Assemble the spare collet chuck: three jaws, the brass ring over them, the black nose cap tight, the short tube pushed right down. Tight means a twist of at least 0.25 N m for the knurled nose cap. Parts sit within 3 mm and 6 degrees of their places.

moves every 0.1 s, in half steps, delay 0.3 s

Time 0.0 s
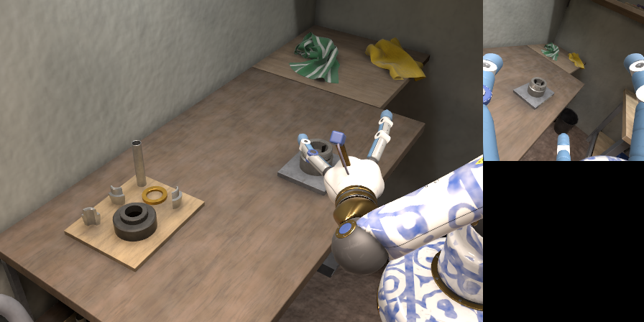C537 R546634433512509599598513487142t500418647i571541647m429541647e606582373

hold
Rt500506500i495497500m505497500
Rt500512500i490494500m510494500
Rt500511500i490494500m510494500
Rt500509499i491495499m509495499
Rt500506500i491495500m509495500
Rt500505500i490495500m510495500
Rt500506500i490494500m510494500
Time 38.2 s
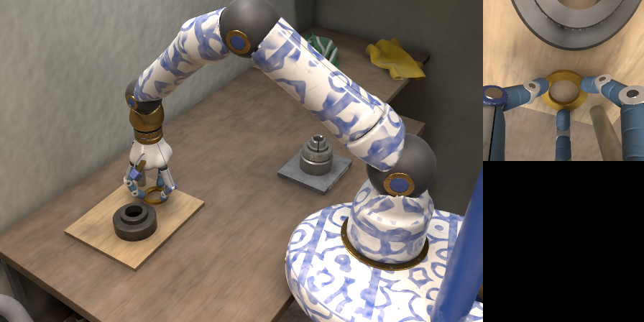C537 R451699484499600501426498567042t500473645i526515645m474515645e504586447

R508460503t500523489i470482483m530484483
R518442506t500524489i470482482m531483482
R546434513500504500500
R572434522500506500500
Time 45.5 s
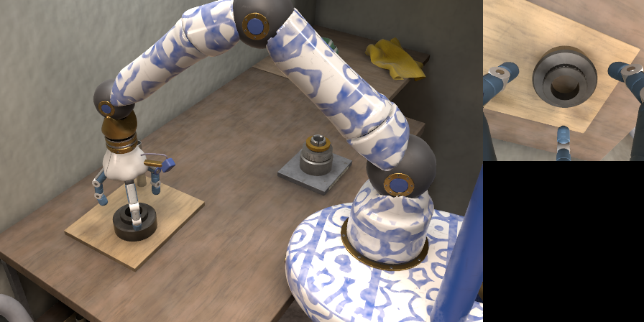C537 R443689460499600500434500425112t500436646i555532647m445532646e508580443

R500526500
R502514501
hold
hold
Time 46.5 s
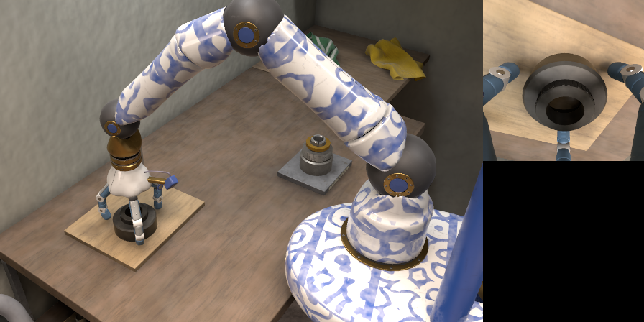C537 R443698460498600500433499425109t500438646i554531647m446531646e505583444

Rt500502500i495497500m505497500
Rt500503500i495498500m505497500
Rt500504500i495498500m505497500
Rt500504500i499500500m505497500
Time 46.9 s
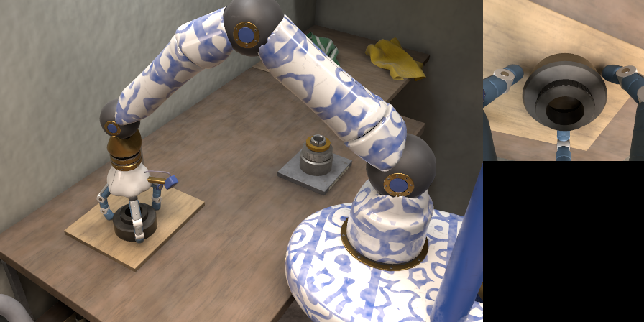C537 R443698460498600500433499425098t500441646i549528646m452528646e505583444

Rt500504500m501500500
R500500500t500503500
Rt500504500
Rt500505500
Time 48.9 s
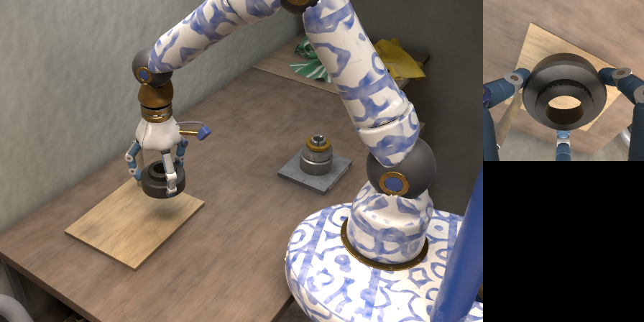C537 R462674469498600500444499417084t500450647i545526647m458524647e527566445

R606476556498478499500
R608480557500478500500
R608484557501478498500
R608486557500478497500
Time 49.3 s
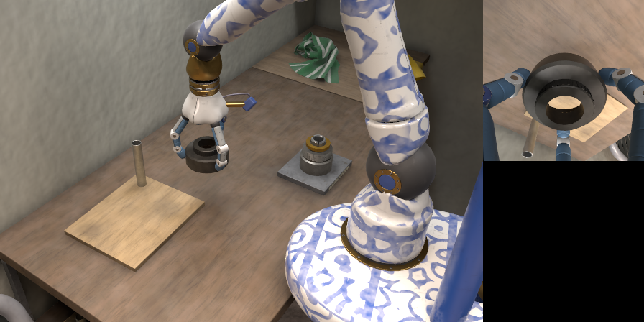C537 R485667481498600500457499410084t500450647i545526647m458524647e543559444

R608490557500478497500
R606496556501480498500
R606502556501480498500
R606506556500478500500
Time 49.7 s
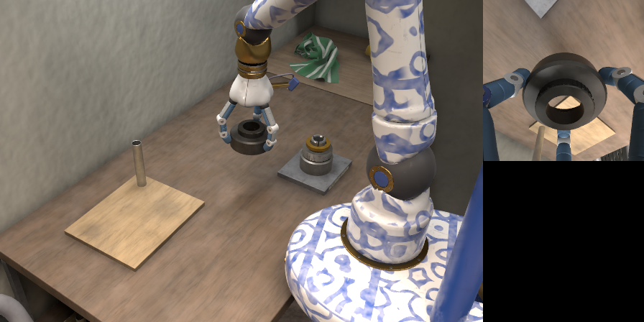C537 R509665493498600500473499404084t500450647i545526647m458525647e553556443

R600514554500480500500
R590522548501482498500
R564526535501488498500
R538526520500492497500
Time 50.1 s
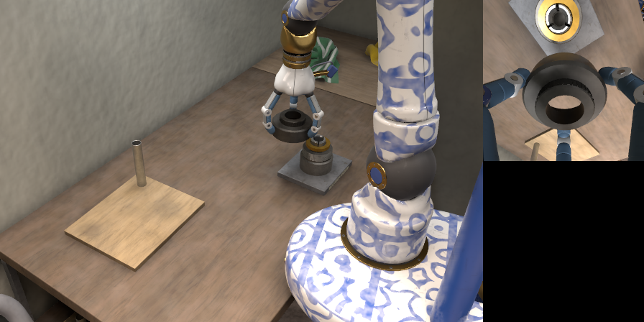C537 R532666506499600500489500401084t500450647i545526647m458525647e558556445

R515514507
R504502501
hold
Ri469483493m528483492
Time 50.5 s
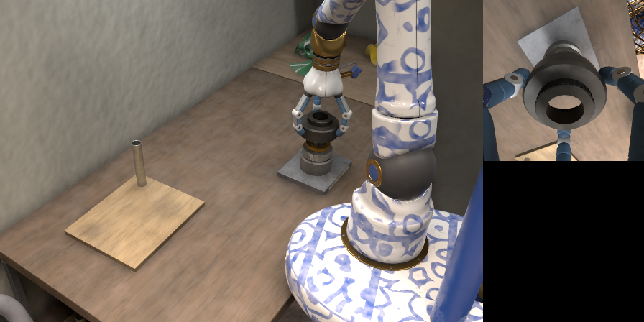C537 R547672513499600499499499400084t500450647i545526647m459525647e559558452

R497496500
R497504498503500500500
R497514498506500499500
R498522499
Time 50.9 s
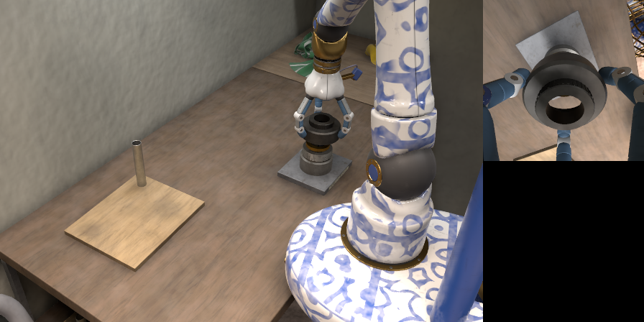C537 R548673514500600499499499400084t500450647i545526647m458525647e559558453

R500526500
R500524500
R500518500
R501514498
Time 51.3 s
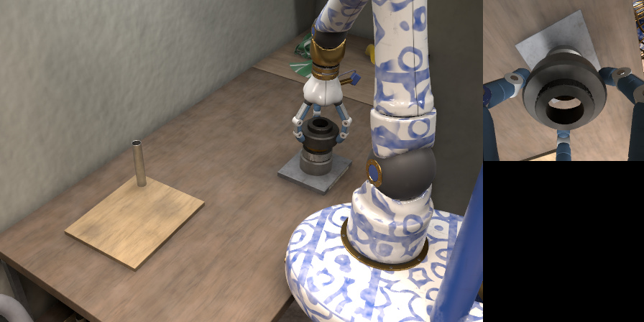C537 R547677513500600502499502400084t500450647i545526647m458524647e558559454

R501510498
R498504499
hold
hold
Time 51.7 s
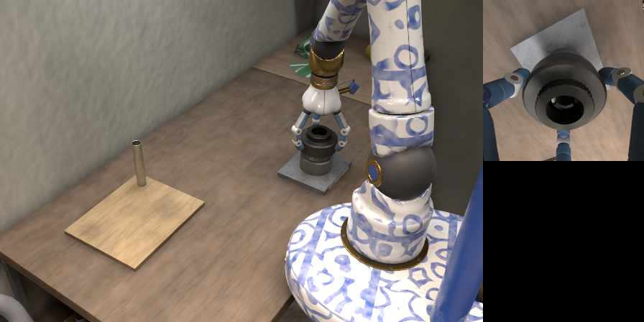C537 R547683514500600502499502400084t500450647i545526647m458524647e557560458

R500498500502528501500
R500498500502560501500
R500498500500586500500
R500498500500602500500
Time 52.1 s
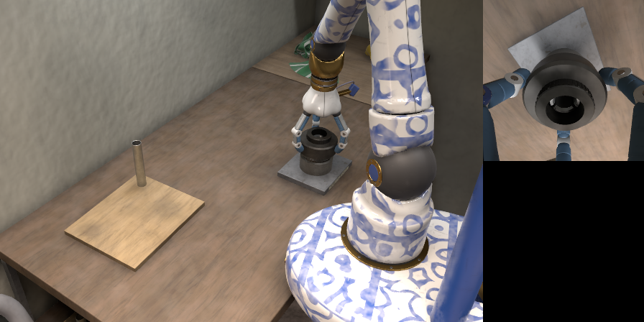C537 R547683514500600502499502400084t500450647i545526647m458524647e557561459

R500498500501610498500
R498498499500612500500
R498498499502610501500
R498498499500610500500
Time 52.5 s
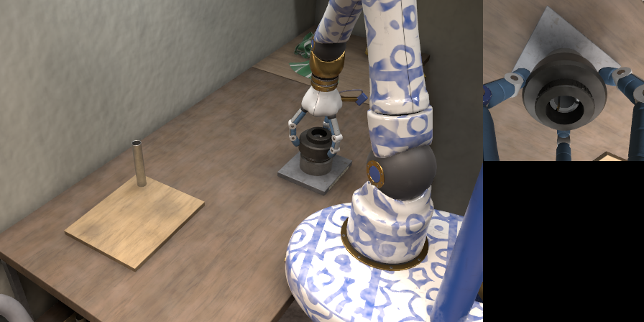C537 R547684514500600502443501418084t500450647i545526647m458524647e554561458

R498498499500612500500
R497498500500612500500m529485491
R496498499500610500500
R496498499500612500500
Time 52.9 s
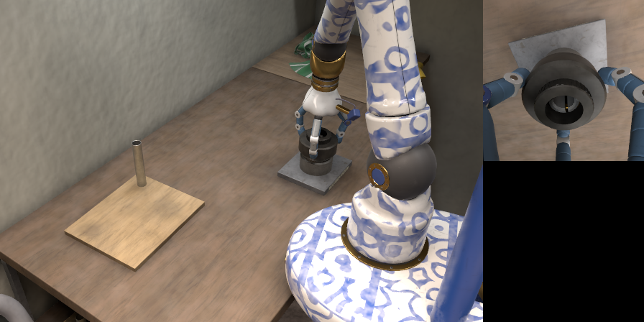C537 R547684514500600502401500488084t500450647i545526647m458524647e551561457

R496498499502612501500
R496498499502610501500i471484493m530486492
R494498501500612500500
R496498502500612500500e461512495
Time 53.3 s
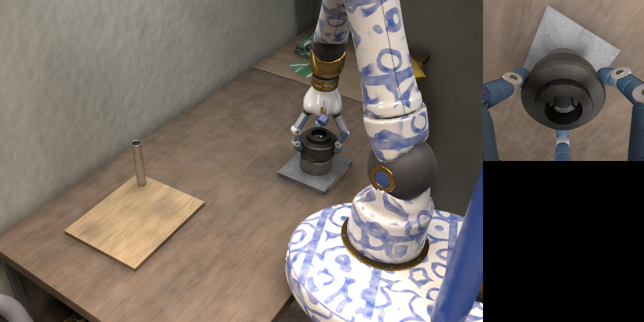C537 R548684514500600502426499568084t500449647i544525647m457523647e546562457

R496498502502612501500
R493498502502612501500
R495498503502612501500i473482493m532487491
R495498503500612500500
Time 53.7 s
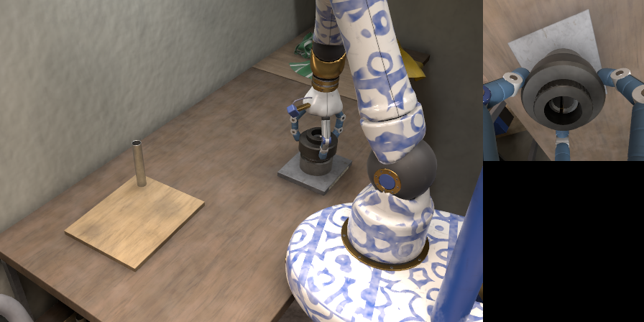C537 R548684513500600502501498600084t500449647i543526647m457523647e539564455

R495498503502612501500
R496498505502610501500e454526494
R496498505500612503500
R495496506502612501500
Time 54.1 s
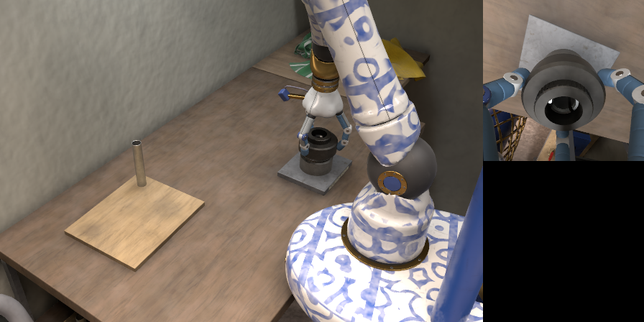C537 R548684513500600502576499565084t500450647i543526647m456524647e531567454

R498496506502610501500
R498496506502610501500i473479492
R499496507502612501500
R499496507502614501500e453544498
